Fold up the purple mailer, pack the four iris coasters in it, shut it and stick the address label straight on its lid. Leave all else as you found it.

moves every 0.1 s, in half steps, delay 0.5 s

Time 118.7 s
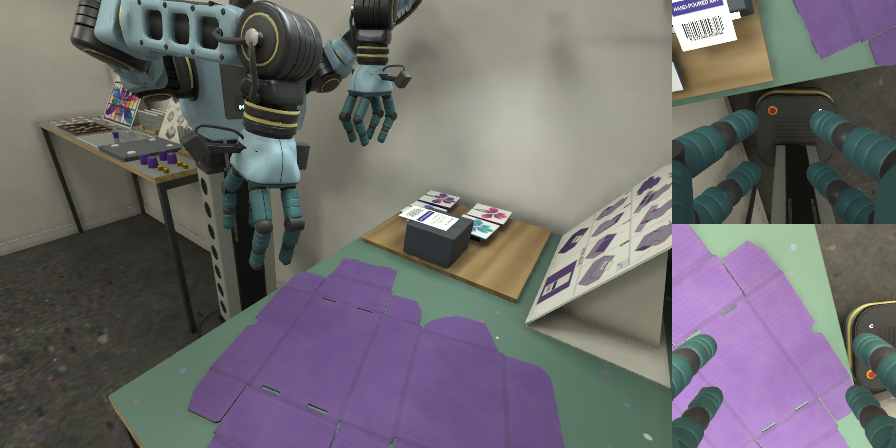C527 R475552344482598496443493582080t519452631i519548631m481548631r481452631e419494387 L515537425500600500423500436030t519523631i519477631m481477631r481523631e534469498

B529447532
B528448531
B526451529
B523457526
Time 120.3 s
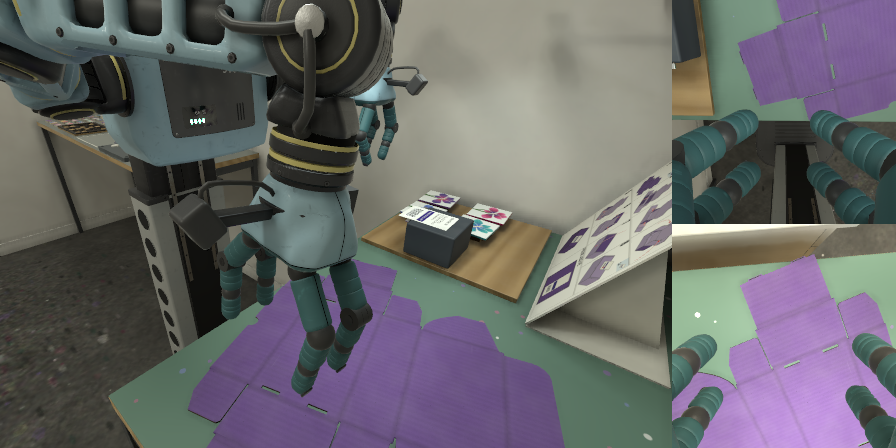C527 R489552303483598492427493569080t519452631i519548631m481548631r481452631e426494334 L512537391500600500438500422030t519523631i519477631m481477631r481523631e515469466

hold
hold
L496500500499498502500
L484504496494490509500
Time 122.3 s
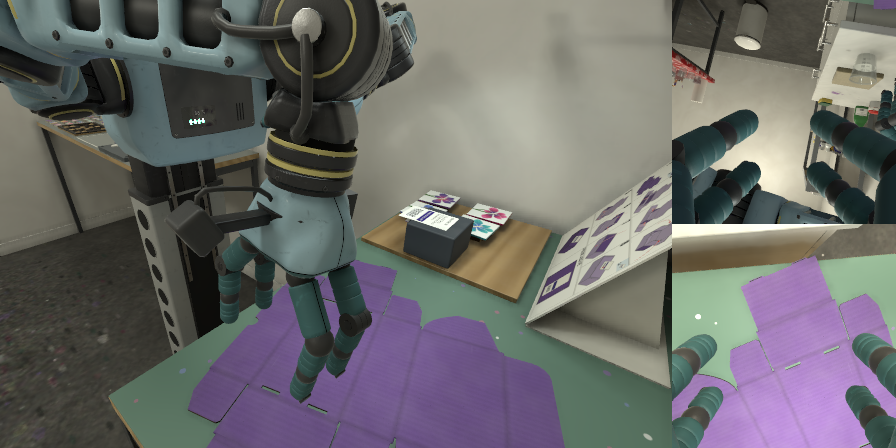C527 R489552302483598492427493568080t519452631i519548631m481548631r481452631e426494334 L484522363435535432575546452030t519523631i519477631m481477631r481523631e530492477

L609646573567392692500e498564555
L575652589561398672500e494552549
L546646595555406650500
L522630597551416627500
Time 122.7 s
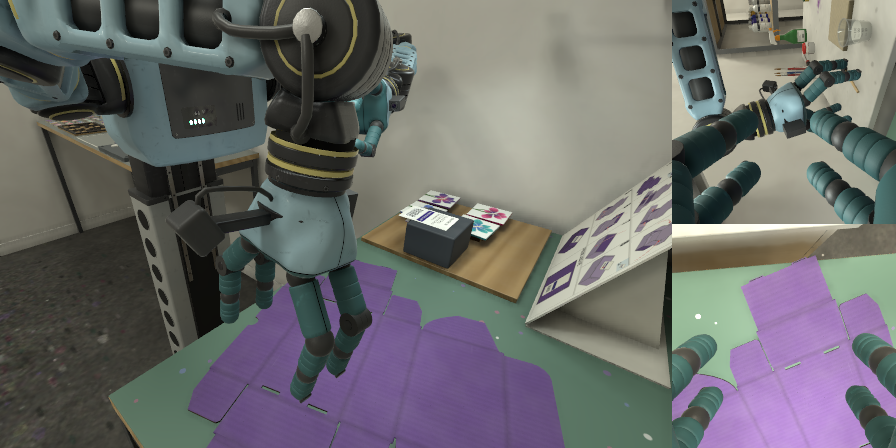C527 R489552302483598492427493568080t519452631i519548631m481548631r481452631e426494334 L508523357472514405479596520030t519523631i519477631m481477631r481523631e533505486

L504608588543428603500
L494584575535444580500
L491558555528460556500
L493534534517476533500
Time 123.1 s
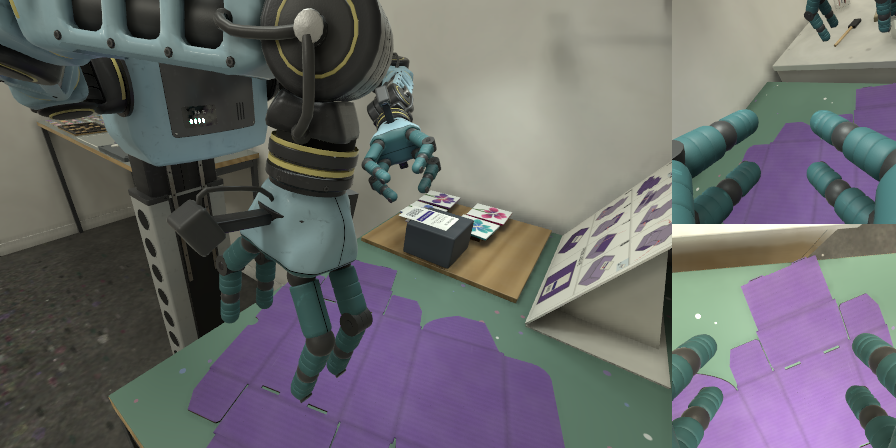C527 R489552302483598492427493568080t519452631i519548631m481548631r481452631e426494334 L526546368504540408401516503030t519523631i519477631m481477631r481523631e532514495

hold
hold
L497500503
hold
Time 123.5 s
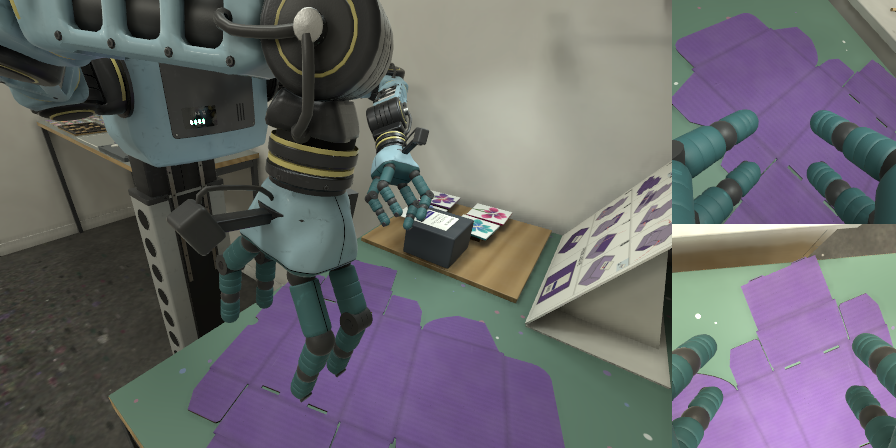C527 R489552302483598492427493568080t519452631i519548631m481548631r481452631e426494334 L528564382507563423415464463030t519523631i519477631m481477631r481523631e531518501

hold
hold
hold
L497498501
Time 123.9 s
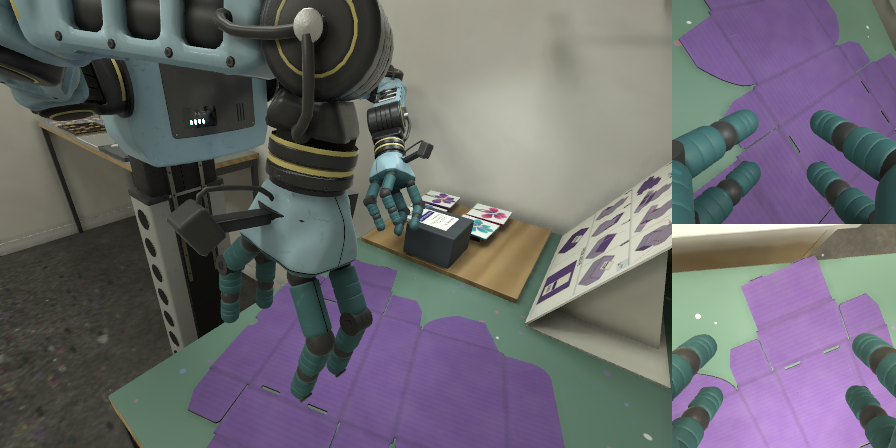C527 R489552302483598492427493568080t519452631i519548631m481548631r481452631e426494334 L528567385506568427422458454030t519523631i519477631m481477631r481523631e530518501

hold
L496498500
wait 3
R496534500 L504516495504492512500
R495568502 L511532489509484525500
R496594500 L515546482512476535500
R494602500e505540493 L519550479513474537500
R494606500 L516552481513474537500
R493604502 L518552481511474537500
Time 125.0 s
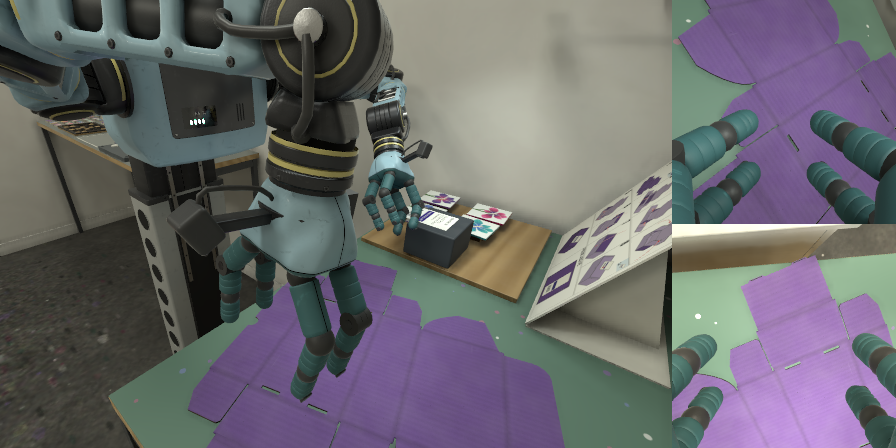C527 R489552302483598492427493568080t519452631i519548631m481548631r481452631e426495334 L527567385506568427422458454030t519523631i519477631m481477631r481523631e531519501

R495604502 L517552483511474537500
R495602502 L518552481513474537500
R496598500 L518552481513476537500
R496586500 L518550481511476537500
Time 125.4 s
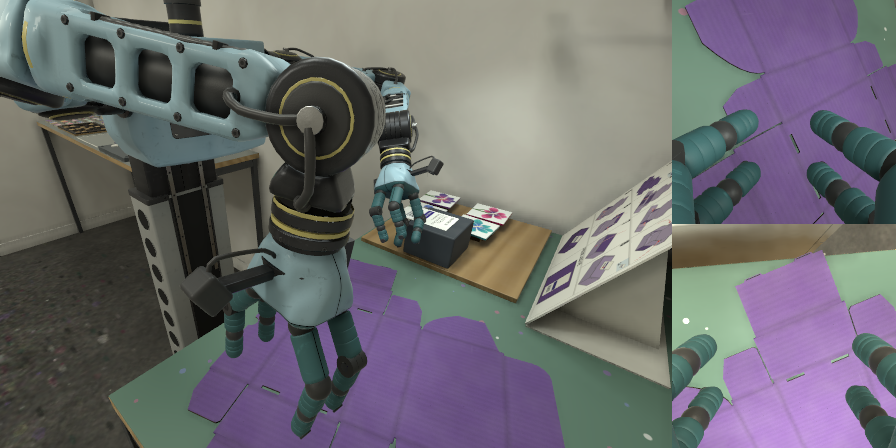C527 R489567302483598492428493569080t519452631i519548631m481548631r481452631e427501332 L530575382501574432438448442030t519523631i519477631m481477631r481523631e532521494

R495566502e515536510 L515548484511478532500
R494548504 L511544487507482526500
R495534502 L505538493504488517500
R495528502 L503532497
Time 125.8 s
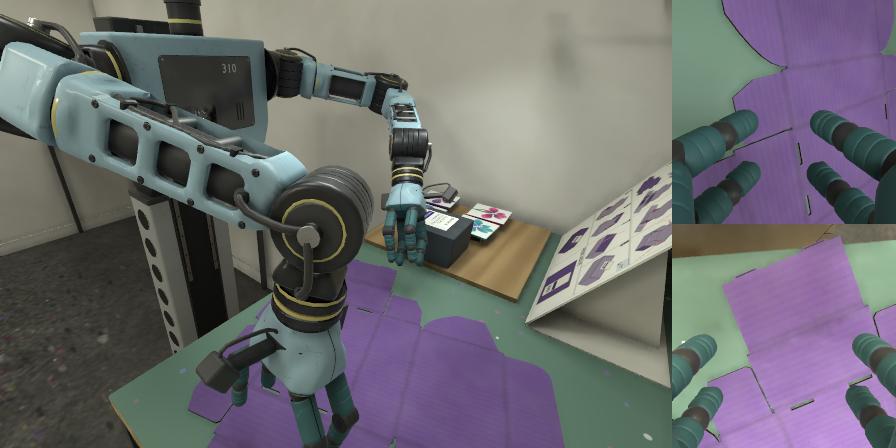C527 R488585302483598493428492569080t519452631i519548631m481548631r481452631e428510332 L533584379494578438459441430030t519523631i519477631m481477631r481523631e532525487

R497518503 L500528500
L499524502
L497518501
Rr500501501
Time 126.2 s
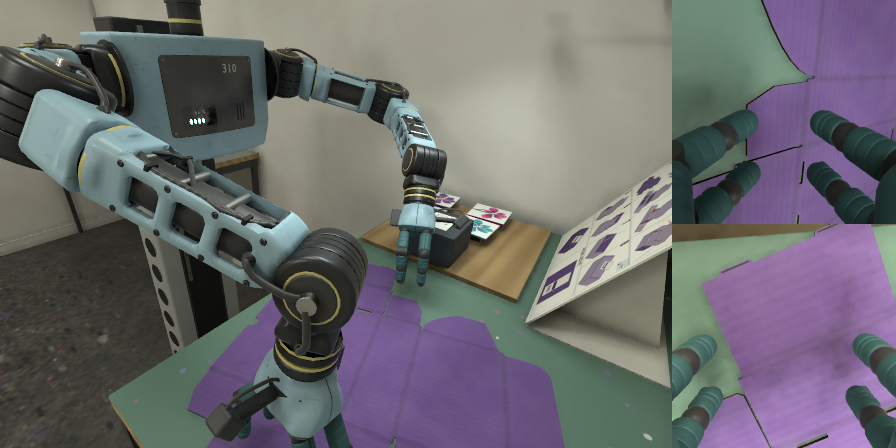C527 R488596302483598493428492569080t519452631i519548631m481548631r481452631e430515333 L536592376486580441479440423030t519523631i519477631m481477631r481523631e531529482

hold
hold
Li500498501m500498501
Li500497501m500497501
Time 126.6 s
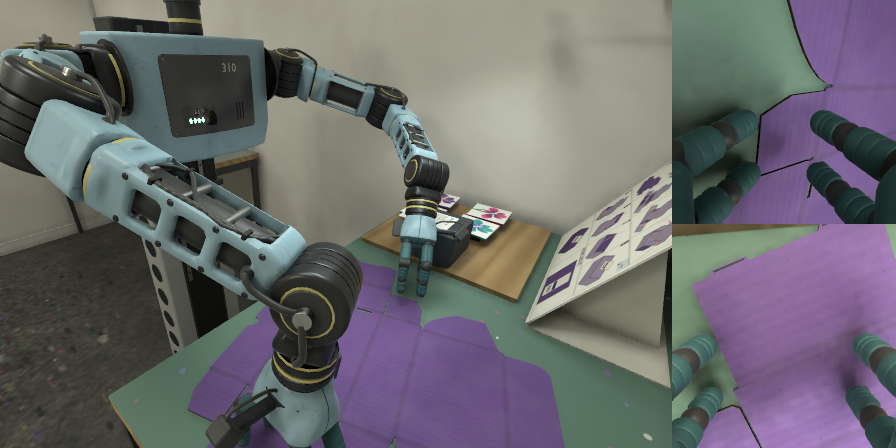C527 R487598302484598492428494569080t519452631i519548631m481548631r481451631e430516333 L536597376486580441481439423030t519523631i519477631m481477631r481523631e531531481

R496506505 L496502499
R492504510 L490502498i500496501m500496501
R490504513 L486502497e502494494
R488506515r500502501 L484504498i500495501m500495501
L486504499
R492506510r500506501 Li500495502m500495502
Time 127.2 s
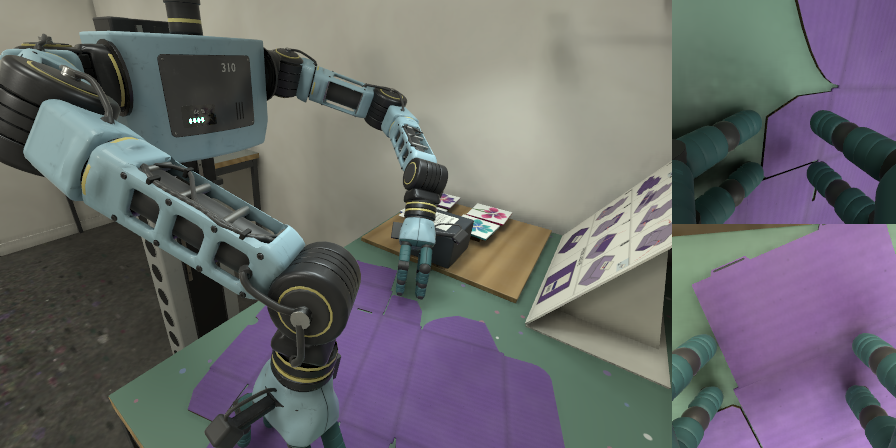C527 R488598302484598492428494569080t519452631i519548631m481548631r481452631e430516333 L536597376486580441481440422028t519523631i519479630m481479630r481523631e531531481

Rr500508502 Li500494502m500494502
Rr500510502
Rr500511502 L496506500502500501500
Rr500513502 Li500494501m500493501
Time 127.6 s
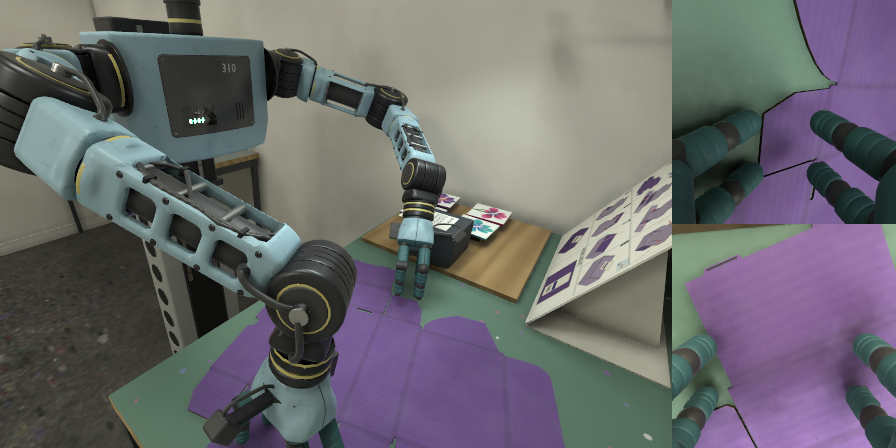C527 R487598303485598491428495569080t519452631i519548631m481548631r481447630e428515332 L534597376486580441481440423028t519523631i519479630m481479630r481523631e531530481

Rr500514502 Li500493501
Rr500515501 B499500500
Rr500516501 B491501499
Rr500516501 Li500492502m500492502 B478502498
Rr500518502 B471503498
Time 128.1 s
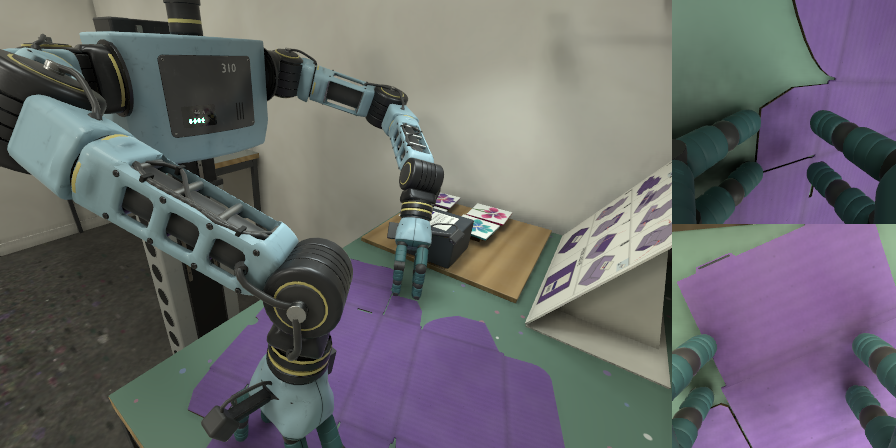C527 R486599304485598491428495569080t519452631i519548631m481548631r481446630e428515332 L534597376486580441481440422029t519523631i519478631m481478631r481523631e531530480

Rr500520502 Li500490503m500490503 B476502498
Rr500517501 Li500490502m500490502 B488501499
hold
Rr500504500
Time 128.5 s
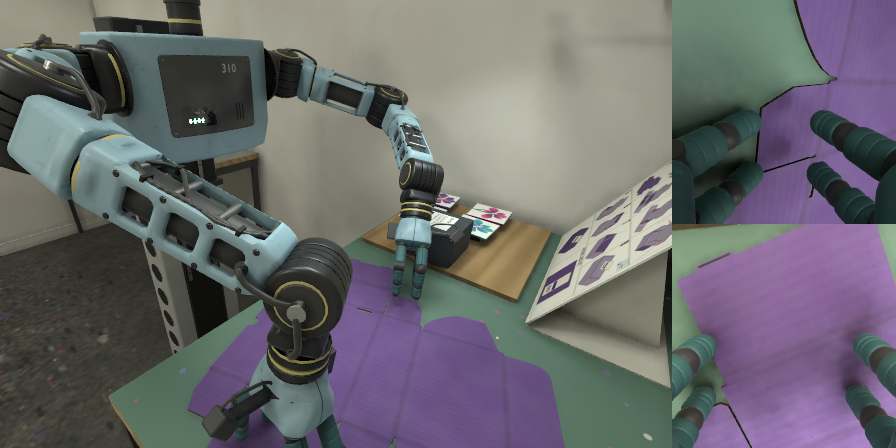C527 R485599305485599491428495569080t519452631i519548631m481548631r481445630e424514335 L533597376486580442481440422027t519523631i519480630m481480630r481523631e528530483

R503508499501500503500r500498501 Li500494501
Rr500492501 Lm500493501
Rr500488502
Rr500486501
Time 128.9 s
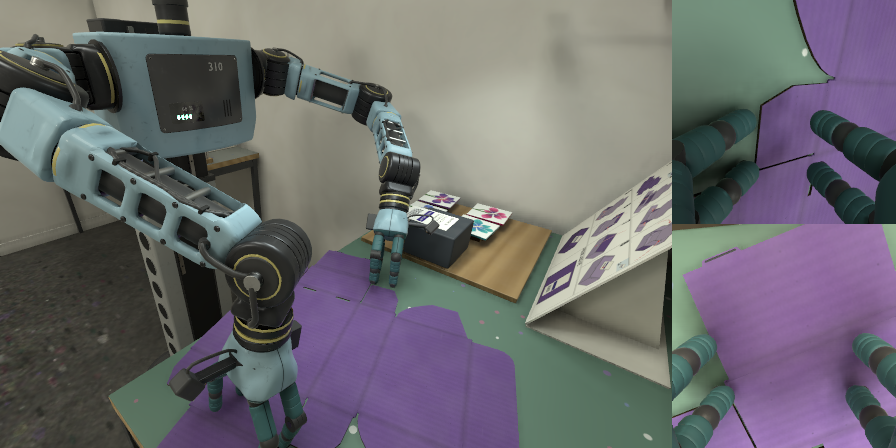C527 R476598312484598492428494569080t519452631i519548631m481548631r481462631e420515340 L524596383486580441481440423032t519523631i519475632m481476632r481523631e523530487

Rr500483501
Rr500480500 Lm500493502
Rr500478500
Rr500477499
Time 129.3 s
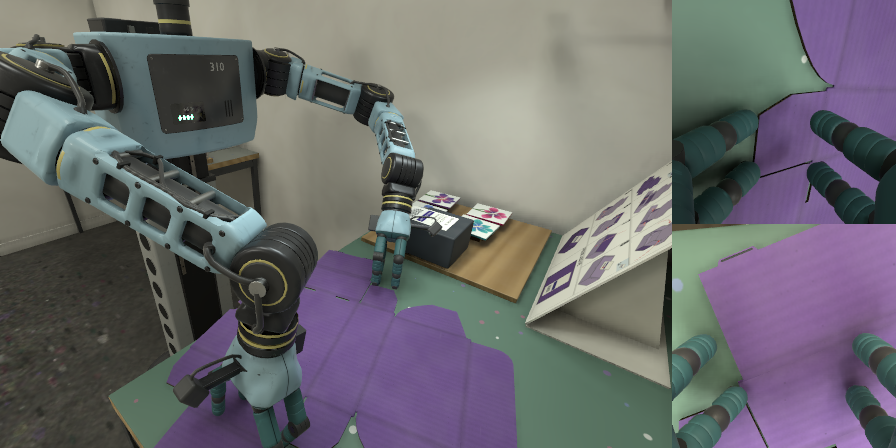C527 R477598311484598492428494569080t519452631i519548631m481548631r481467631e420515340 L525597383486580442481440422030t519523631i519477631m481477631r481523631e523530487

Rr500478498
Rr500480498
R501502498500500500500r500485498 L501500498
R500500500 L499500497e491530505
Rr500496499 Le480560512
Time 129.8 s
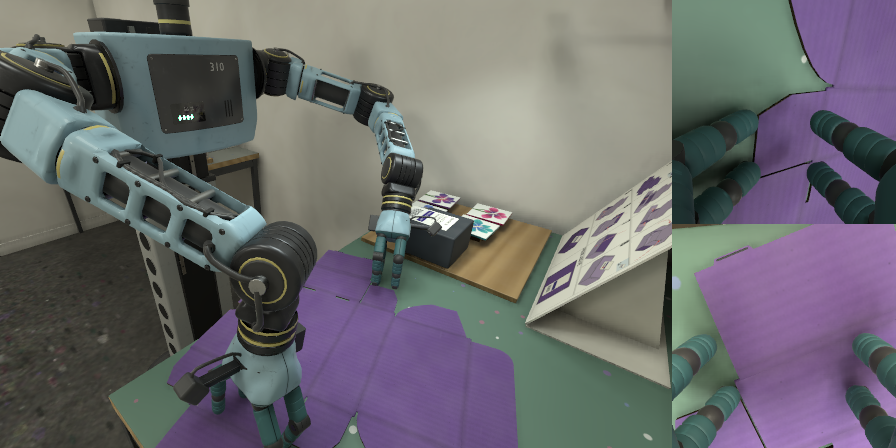C527 R478598312484598492428494569080t519452631i519548631m481548631r481459631e420515339 L525597383486580442481440422030t519523631i519477631m481477631r481523631e523530487

Rr500501500 Le470582512
Rr500505501 Le460590508
Rr500510501 Li500496501m500496500e454592501
Rr500511501 Li500497501e446592494
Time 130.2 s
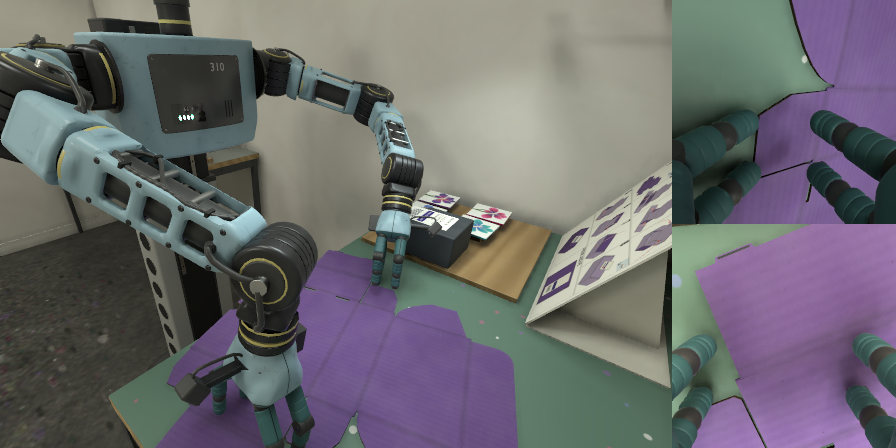C527 R478599312485599492428495569080t519452631i519548631m481548631r481441630e419515339 L525596382485580442481440422031t519523631i519476631m481476631r481523631e523531487

Rr500509501 Lm500497500e440590487
Rr500508501 Li500498500m500498500e431588477
Rr500506501 Li500499500m500499500e424584468
Rr500506501 L501506503m500499500e417580459
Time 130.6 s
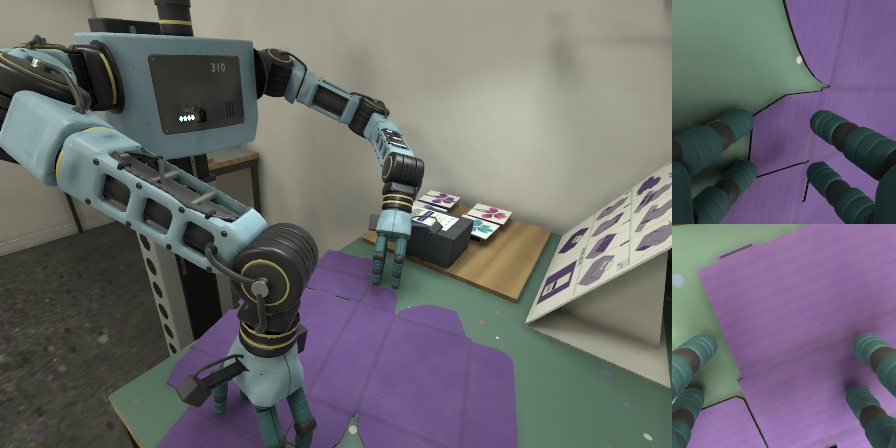C527 R478599312485598492428495569080t519452631i519548631m481548631r481441630e419515339 L525596382485580442481440422033t519523631i519474632m481474632r481523631e518544489

Li500499500m500501500e412572451
L500506504i500500501e409562441
Rr500504500 Li500501500m500501500e407552431
Lm500501500e403538423
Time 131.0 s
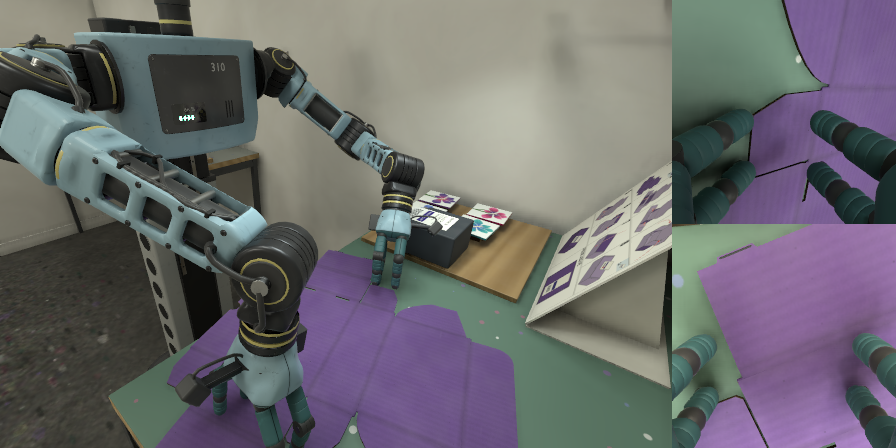C527 R478598311485598492428495569080t519452631i519548631m481548631r481450631e419514339 L525596382485580442480440422033t519523631i519474632m481474632r481523631e508558486

Lm500501500e405526418
R482502508501500503500 L493506506502496501500m500501500e423516438
R464504514 L490508509502490501500m500501500e444512467
R443506525500498504500 L487508512503486499500i500499500
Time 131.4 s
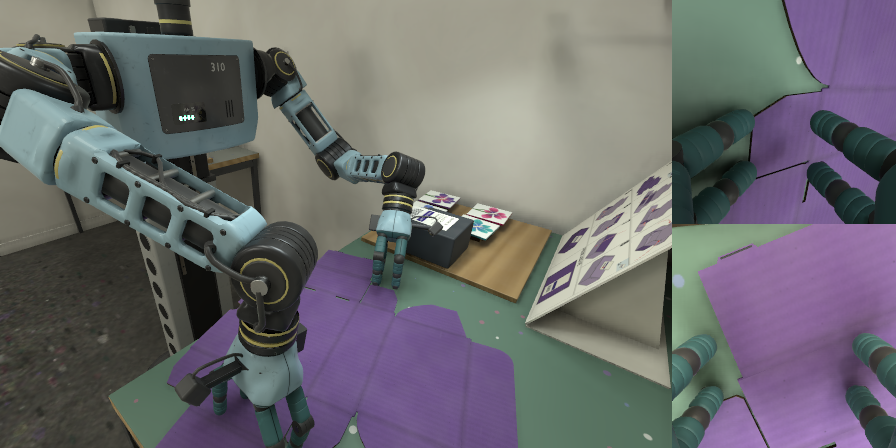C527 R478598311485599492428495569080t519452631i519548631m481548631r481452631e419514339 L525596382485580441481440423032t519523631i519475632m481475631r481523631e493569478

R427506534e433488467 L482506514501482498500
R413504541r500504501 L479504515501480498500i500496500
R406504547 L475504514500478500500i500495501m500496501
R405504551r500507502 L473502513502478501500i500494501
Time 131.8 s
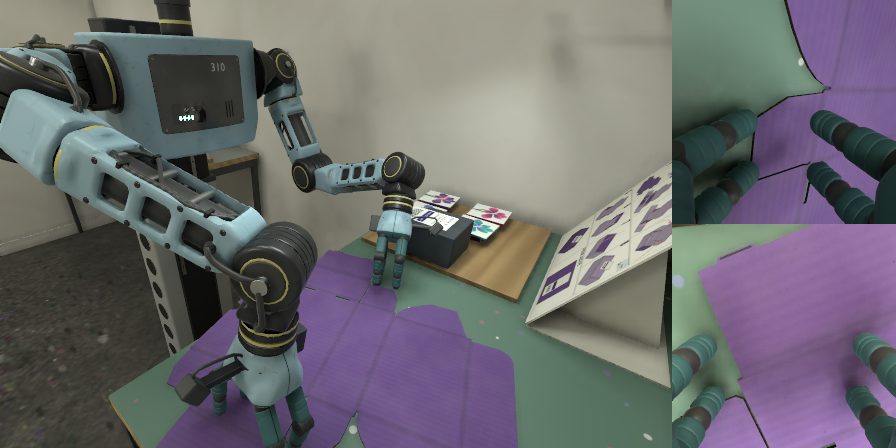C527 R477598312485598492428495569080t519452631i519548631m481548631r481453631e417513338 L525597382485579441482439423029t519523631i519478631m481477631r481523631e480573467

R409504552 L473502513502478501500m500494501
R417504547r500508502e426504486 L476502512500480500500i500493502
R428504541r500509501e437508490 L479502509500484500500i500493502m500493501
R450502530r500510501e459508495 L484502507500488500500i500493502
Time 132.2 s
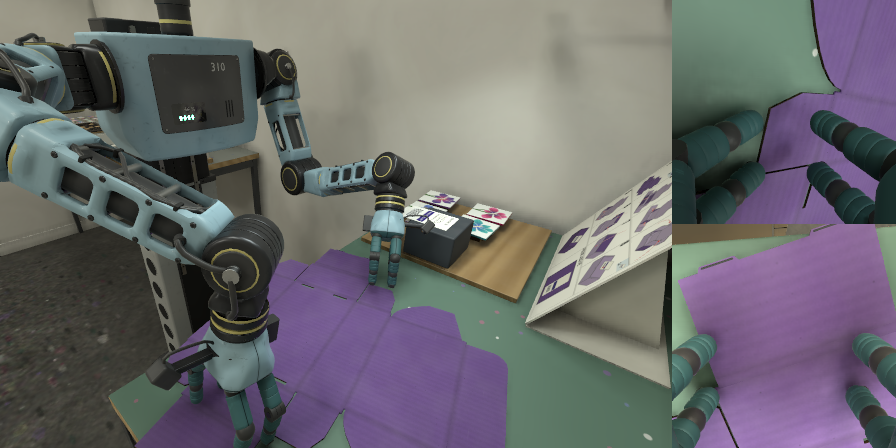C527 R466599317485598491427495568080t519452631i519548631m481548631r481449630e404510332 L523597384492580440489440421027t519523631i519480630m481480630r481523631e474576469

Re484508498 L491500505i500492502m500493502
R487492506r500509501 L500492504
R493480497503500503500 L507480505m500493502
R472480495511494489500 L520464504
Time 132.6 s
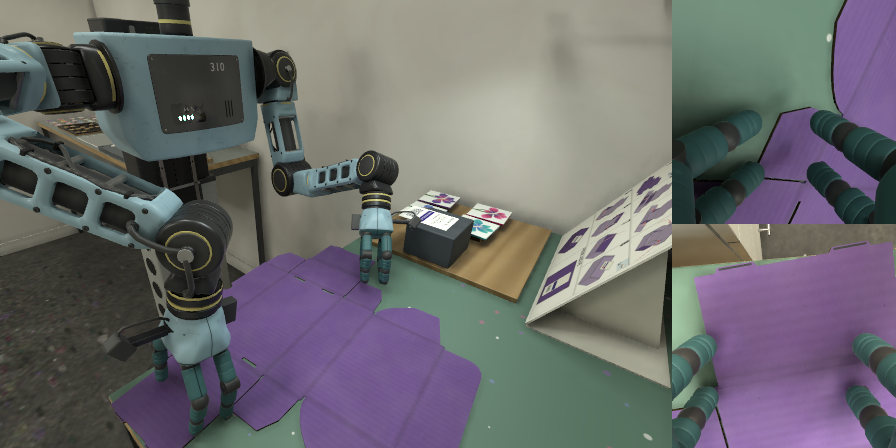C527 R452598324485598490427496568080t519452631i519548631m481548631r481449631e390509329 L519597386499580440499440420028t519523631i519479630m481480630r481523631e468578471

R447486499521486474500r500499500 L531452503i500497500m500498500
R445494504520486471500r500495499 L527458502i500503499m500503499
Rr500494499 Li500505499m500504499
R486498503506496491500 Lm500504499
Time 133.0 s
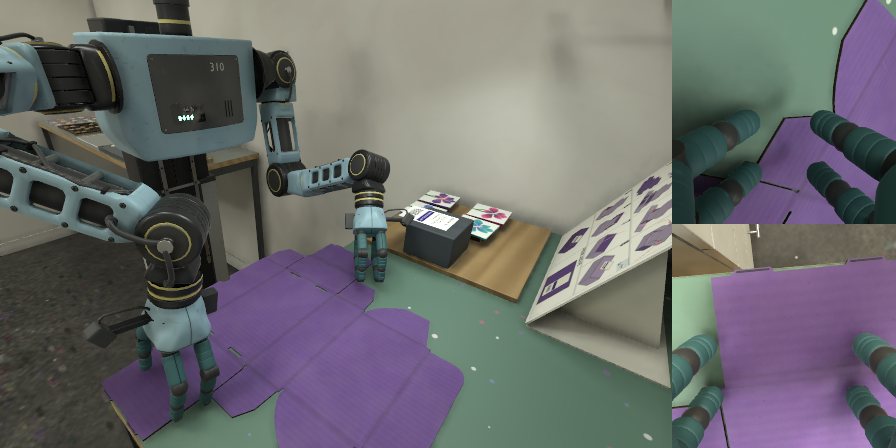C527 R447598327484598491427494568080t519452631i519548631m481548631r481455632e387509329 L518596387502580440502440420031t519523631i519476631m481477631r481523631e466578471

hold
L503500503
Rr500499500
hold
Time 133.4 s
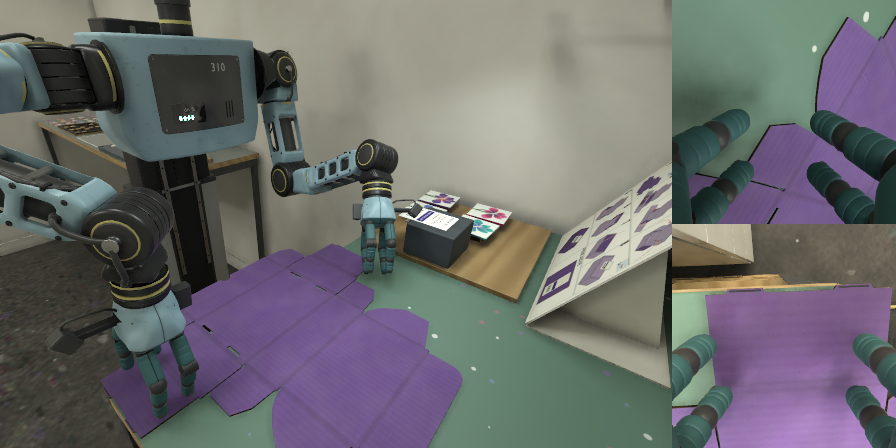C527 R440596326496600500423497563080t519452631i519548631m481548631r481456632e371511330 L522590387502580440502440420034t519523631i519473632m481474632r481523631e471576469

hold
R499498504
R498496506 L500500504
hold
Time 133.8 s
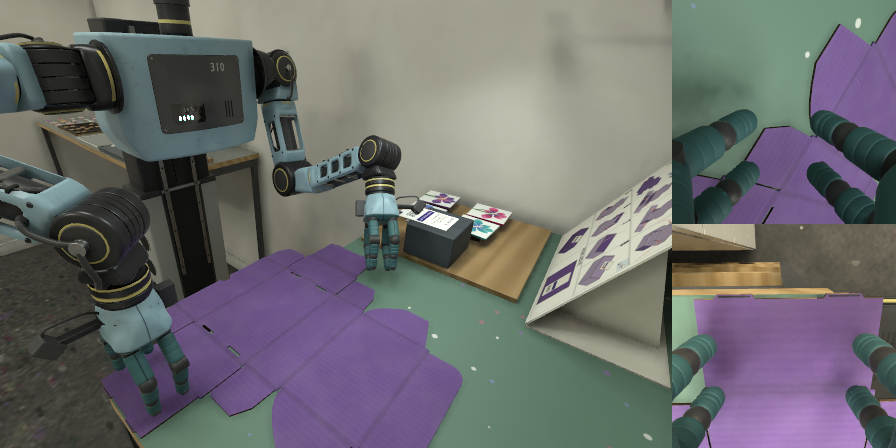C527 R440596327498600501422498562080t519452631i519548631m481548631r481453631e370511330 L523589387502580440502440420031t519523631i519476631m481476631r481523631e471576468

R499498504
hold
hold
R490508505499500497500 L521500485488528497500
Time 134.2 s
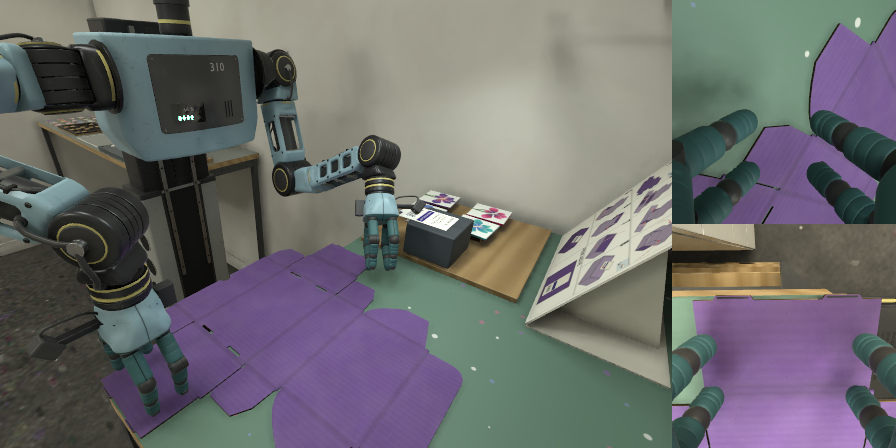C527 R439596327498600501422498562080t519452631i519548631m481548631r481452631e370511330 L522589387502580440502440420031t519523631i519477631m481477631r481523631e471576468

R481518505497500497500 L543500467474554494500
R481524505496500494500 L560498457464574492500
R488522504493500491500 L566494453459580490500
R494512504490500487500 L566492451456580491500
R493504506485500483500 L565492455459576490500
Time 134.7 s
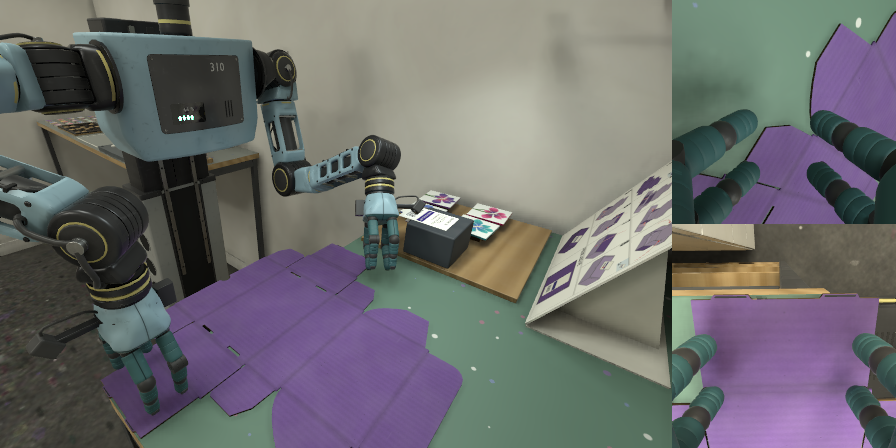C527 R439596327498600501422498562080t519452631i519548631m481548631r481452631e369511330 L522589387501580440501440420031t519523631i519477631m481477631r481523631e472576468

R493502506484500481500 L547492467468554494500
R493502506483502478500 L526492482480530496500
R494504504486500482500i500499501 L503496486
R496504505489500485500t500499500m500499501 L488500480494504500500
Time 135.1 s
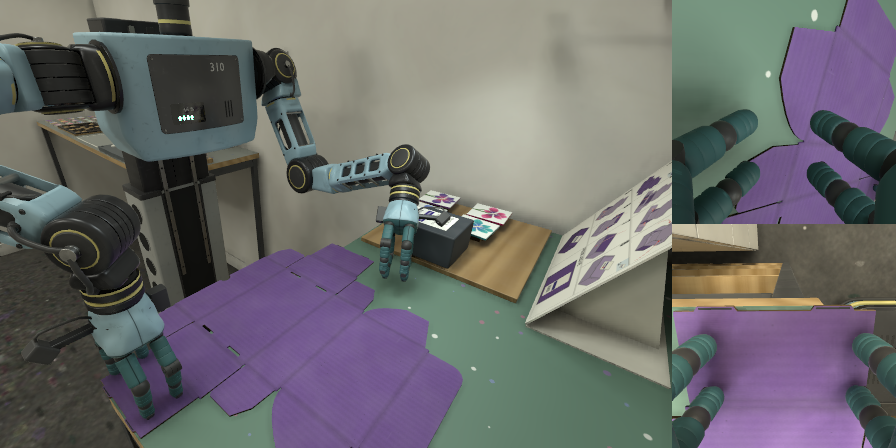C527 R437599327502600498422503562080t519452631i519549631m481549631r481452631e365512331 L531590379477569431469428438030t519523631i519477631m481477631r481523631e488568464

L477504470495502502500
L474508462492502503500
L472510461493500506500
L473510464493500506500
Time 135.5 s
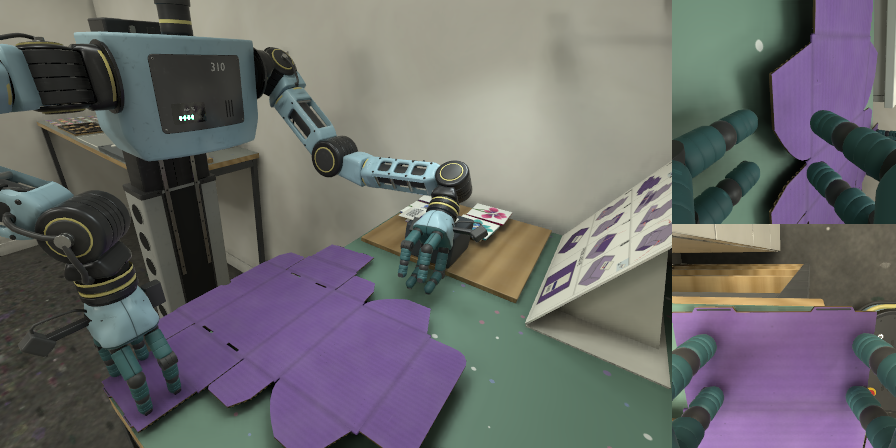C527 R436598328512599490423516562080t519452631i519548631m481548630r481452631e358513333 L538589374458558430452420463030t519523631i519477631m481477631r481523631e500556458

L480506475
hold
Rm500500501
Rt500500499
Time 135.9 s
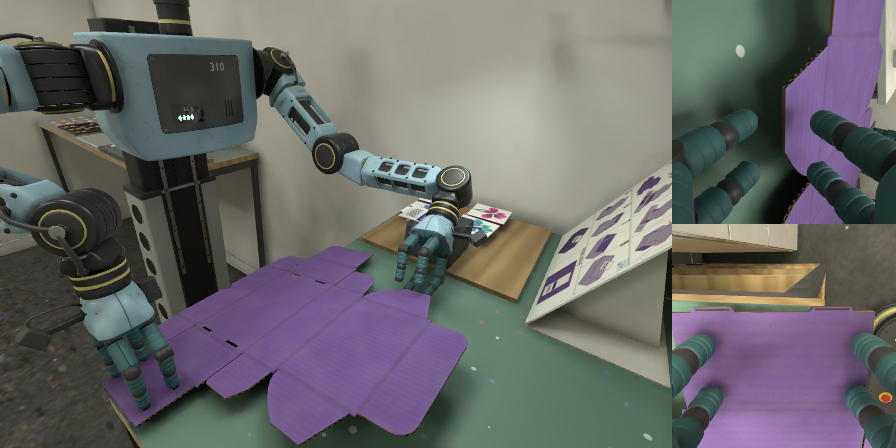C527 R436598328517598486424522561080t519452631i519548631m481548631r481452631e356514334 L534589368456555429453418467030t519523631i519477631m481477631r481523631e499554455

Ri500501500
Rt500501500
Rr500501501
Rt500500501
